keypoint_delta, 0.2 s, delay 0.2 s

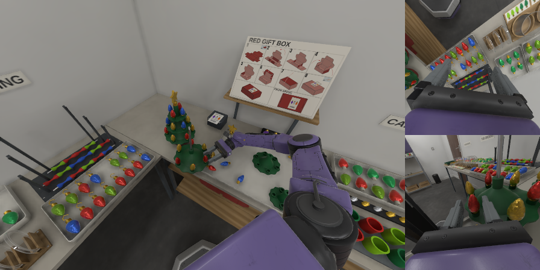R 30 605 419, -86 16 -48, -49 -1 87, 44. L -553 285 107, 1 100 0, -96 1 -27, 94. Base. Head -28 46. Camera 709, 0 72 69, 100 0 0

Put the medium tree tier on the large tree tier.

R605425484488527522501531528 L500500499 E500499
